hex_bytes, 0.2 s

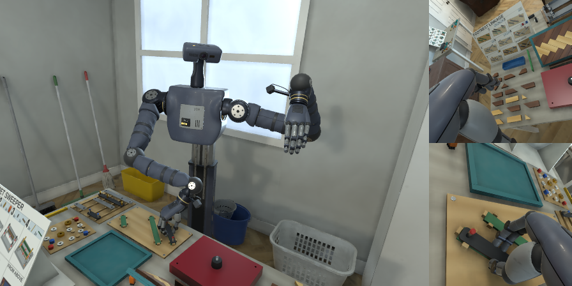R -148 695 906, -1 100 0, -92 -1 -39, 18, tips 15 31 125, 24 64 125, 7 63 126, -10 43 55, -22 42 51. L 265 248 811, 0 100 0, 27 0 96, 96, tips 15 12 123, 21 -106 124, 4 -106 125, -13 -107 122, -28 -104 102. Base. Camera 718, 2 30 95, 100 -6 0

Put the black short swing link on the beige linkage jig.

800800800800800800CB97F275982C80886081580286D820800800800800800800800800800800800800000800800800800800800800800800800800800800800800800800800
